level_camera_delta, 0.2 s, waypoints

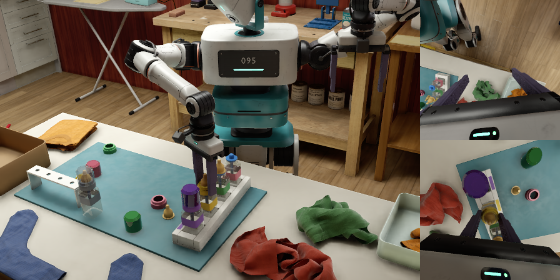R -50 784 1163, 0 100 0, -58 1 81, 50. L 416 586 1372, 0 100 0, 99 0 -12, 128. Base. Camera 916, -2 48 88, 100 5 0

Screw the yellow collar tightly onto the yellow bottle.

R500501499501522501496 L500500500 B500500500
